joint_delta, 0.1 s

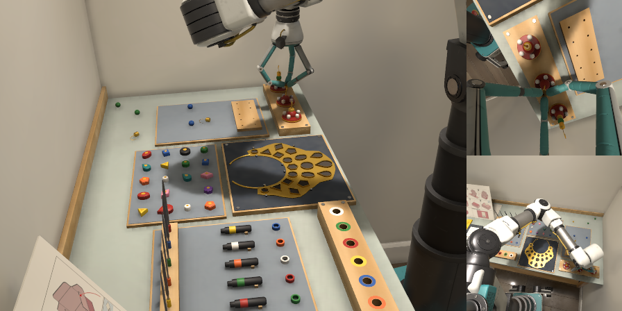R joints -47 56 -112 119 117 89 94, -430 -256 52, 0 0 -100, -89 -46 0, 8, tips 0 -10 167, 9 6 167, -9 5 167. Torso joints 434. Base. Camera 787 -716 658, -83 21 -53, 27 96 -4

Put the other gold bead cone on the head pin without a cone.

R503498503496506494501492t500510494i485492490m513492492 B500500500
